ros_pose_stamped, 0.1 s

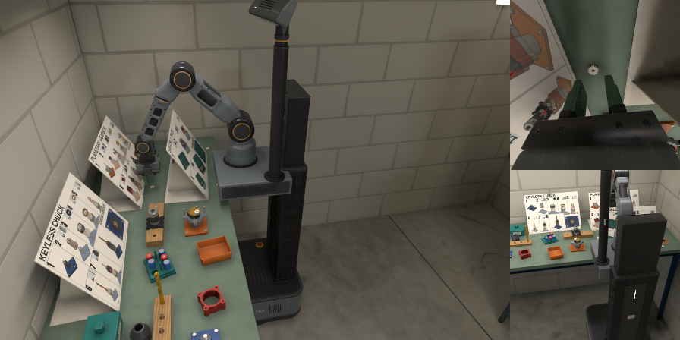R 470 -13 54, 0 0 -100, -100 -2 0, 32. Base. Camera 253 1312 915, -16 -83 -54, -98 19 1
pose: {position: {x: 0.4702, y: -0.0127, z: 0.0536}, orientation: {x: 0.714, y: -0.700, z: 0.000, w: 0.003}}
gripper: {position: 0.0318}
base: {forward: 0.0000, left: 0.0000, turn_left: 0.000}

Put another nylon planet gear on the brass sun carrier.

pose: {position: {x: 0.4702, y: -0.0126, z: 0.0445}, orientation: {x: 0.713, y: -0.701, z: 0.001, w: 0.003}}
